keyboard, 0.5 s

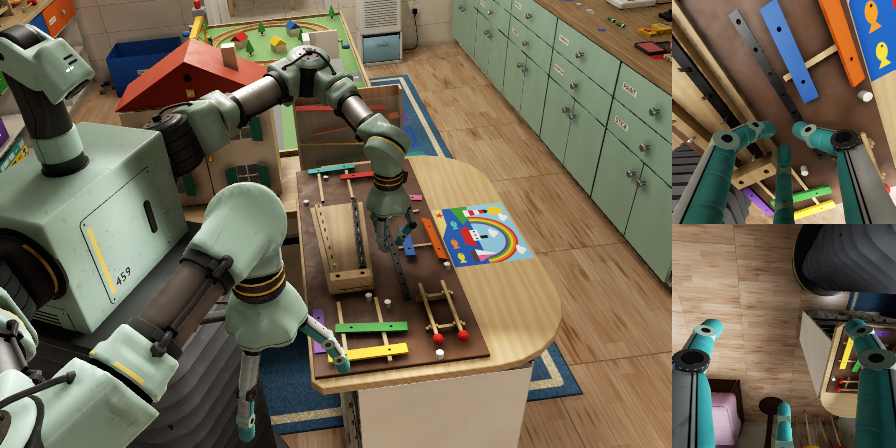R -115 566 464, 0 100 0, 36 0 93, 142, tips 0 -82 147, 71 41 147, -71 41 147. L 61 783 999, 0 100 0, 100 0 9, 24, tips 0 20 147, 17 -10 147, -17 -10 146. Base. Camera 863, -4 59 81, 100 7 0

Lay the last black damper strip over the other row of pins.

R> a1 w1 L> d4 f21 s4 q1
